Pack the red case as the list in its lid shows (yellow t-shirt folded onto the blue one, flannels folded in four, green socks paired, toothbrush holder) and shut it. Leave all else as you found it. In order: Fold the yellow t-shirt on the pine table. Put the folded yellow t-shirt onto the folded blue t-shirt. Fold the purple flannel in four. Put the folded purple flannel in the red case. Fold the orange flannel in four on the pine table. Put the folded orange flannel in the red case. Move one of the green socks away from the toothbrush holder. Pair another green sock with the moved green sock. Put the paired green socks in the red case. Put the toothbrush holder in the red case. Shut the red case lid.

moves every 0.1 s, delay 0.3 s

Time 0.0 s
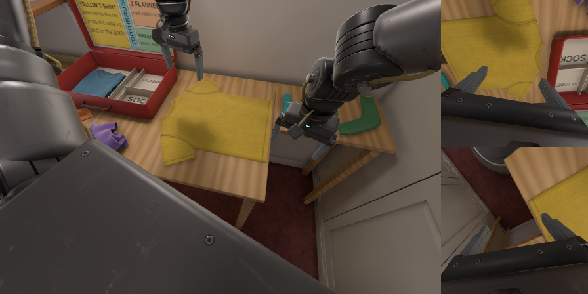C555 R553606326500600500414500552110e580496283 L472585384500600500414500552110e420502352 E531556

hold
E510491
E535468
E567441
E590420
E593417
E573435
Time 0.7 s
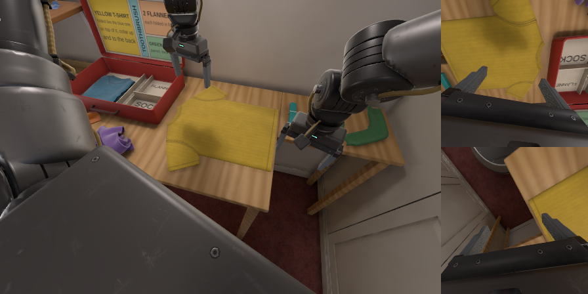C549 R562607319500600500421500561110e584497273 L488586385500600500421500561110e433503359 E538550

hold
hold
hold
hold
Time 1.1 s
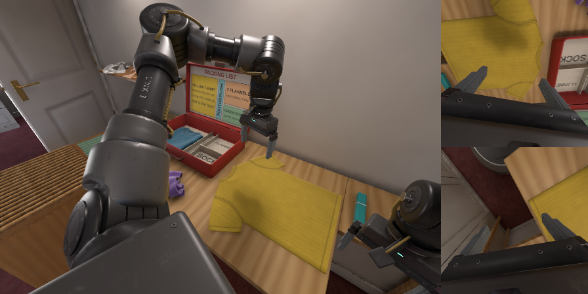C532 R585611291500600500445500583110e592501240 L537590378500600500445500583110e477507371 E557533

hold
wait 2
E508504
E531515
E563530
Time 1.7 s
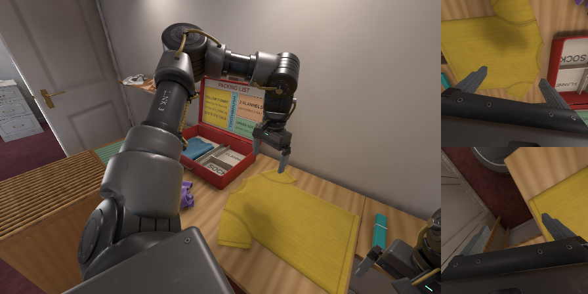C531 R587611289500600500447500585110e592502238 L541591377500600500447500585110e480508372 E558532

E589542
E597545
E581538
E551523
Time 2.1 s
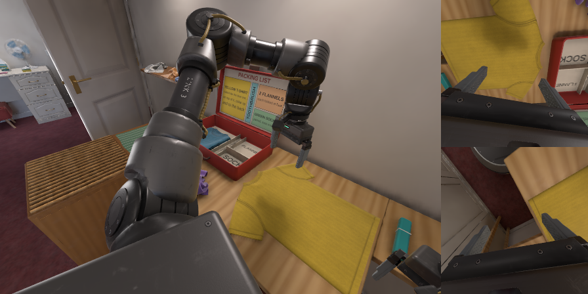C537 R596610272500600500465500594110e591500221 L568589367500600500465500594110e508506374 E570537

hold
hold
hold
hold
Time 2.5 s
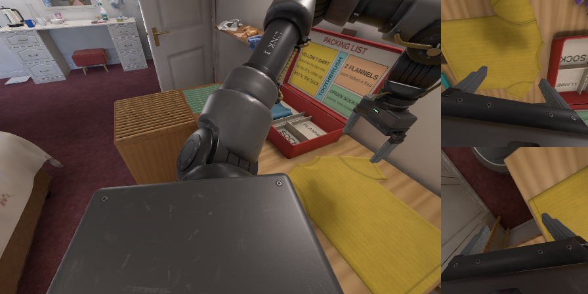C544 R602608246500600500492500600110e583498198 L602587345500600500492500600110e546504368 E585545

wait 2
E497501
E482502
E456504
E424506
E393509
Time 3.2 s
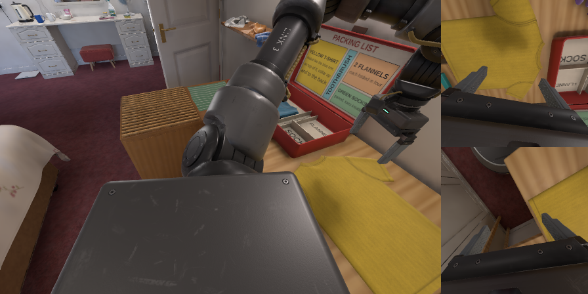C544 R602608245500600500492500600110e583498198 L603587345500600500492500600110e546504368 E586545

E367511
E348512
E338513
E337513
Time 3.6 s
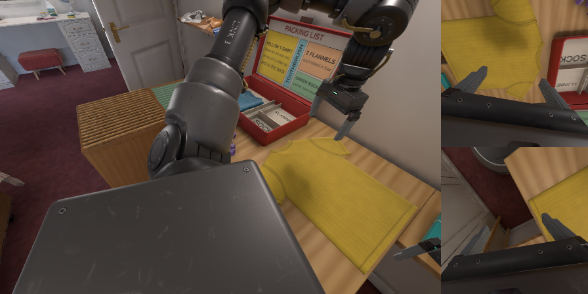C546 R594608277500600500461500592110e591498226 L563587371500600500461500592110e503504376 E567547

E346513
E364511
E389509
E421506
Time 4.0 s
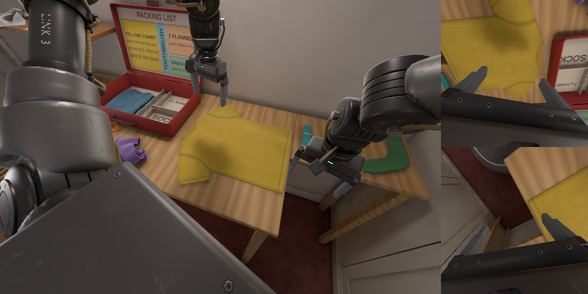C549 R549607327500600500412500548110e578497285 L466586382500600500412500548110e416503347 E529550

hold
hold
hold
hold
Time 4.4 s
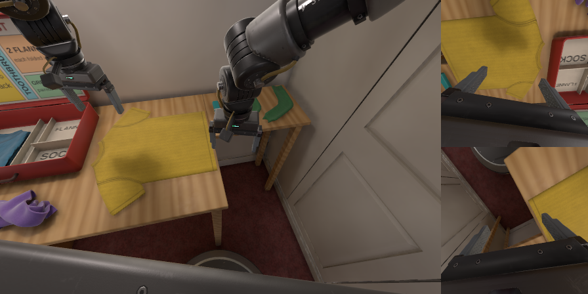C551 R504606339500600500400500504110e549497314 L405586351500600500400500504110e376503298 E503552

hold
hold
hold
B500500501
B500500505
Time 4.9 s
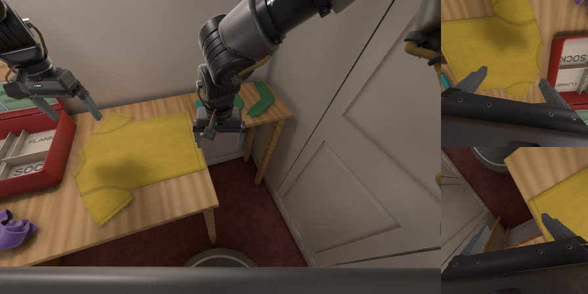C551 R500606339500600500400500500110e546497316 L401586347500600500400500500110e373503293 E500552

B500500512
B500500520
L499500499 B500500527
B500500535
L499500499 B500500542
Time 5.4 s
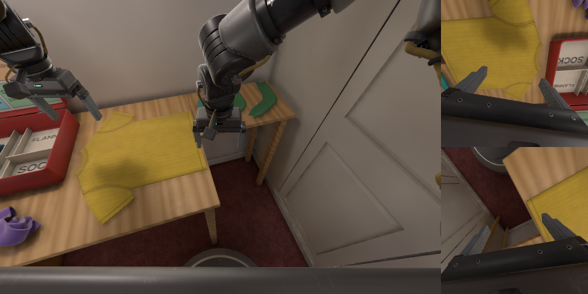C551 R500606339500600500400500500110e545497316 L401586347500600500400500500110e373503293 E500552

R499500499 B500500549
B500500555
B500500560
B500500566
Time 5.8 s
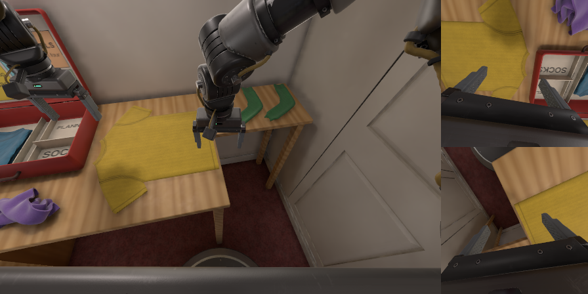C551 R500607339500600500400500500110e545497316 L400586347500600500400500500110e373503293 E500552

R500499500 L500499499 B500500571
B500500575
L499500499 B500500578
B500500583
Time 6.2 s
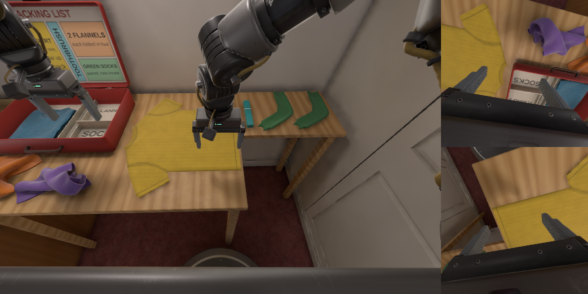C551 R499607339500600500400500500110e545497316 L400586347500600500400500500110e373503293 E500552

R500500500 B500500586
B500500586
B500500586
R500500499 B500500587
